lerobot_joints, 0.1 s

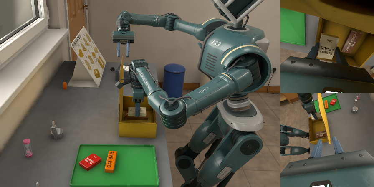R joints 89 55 -81 85 127 -77 -62, 508 -198 280, -2 69 -72, 100 1 -2, 34. L joints 66 27 -72 103 71 -101 72, 428 79 120, -1 0 -100, 2 -100 0, 51. Torso joints 412. Base. Camera 448 1138 761, -2 -89 -46, -100 1 4
{"right_j1.pos": 89.1, "right_j2.pos": 55.1, "right_j3.pos": -80.8, "right_j4.pos": 84.9, "right_j5.pos": 127.5, "right_j6.pos": -77.3, "right_j7.pos": -62.0, "right_grip.pos": 31, "left_j1.pos": 66.2, "left_j2.pos": 26.9, "left_j3.pos": -71.8, "left_j4.pos": 102.7, "left_j5.pos": 71.0, "left_j6.pos": -100.9, "left_j7.pos": 71.8, "left_grip.pos": 46, "t1.pos": 412.2, "forward.pos": 0.0, "left.pos": 0.0, "turn_left.pos": 0.0}

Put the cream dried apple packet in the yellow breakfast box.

{"right_j1.pos": 89.1, "right_j2.pos": 55.0, "right_j3.pos": -80.8, "right_j4.pos": 85.0, "right_j5.pos": 127.5, "right_j6.pos": -77.2, "right_j7.pos": -61.9, "right_grip.pos": 31, "left_j1.pos": 64.2, "left_j2.pos": 22.3, "left_j3.pos": -74.1, "left_j4.pos": 98.3, "left_j5.pos": 67.6, "left_j6.pos": -98.0, "left_j7.pos": 70.6, "left_grip.pos": 44, "t1.pos": 412.2, "forward.pos": 0.0, "left.pos": -0.1, "turn_left.pos": 0.0}
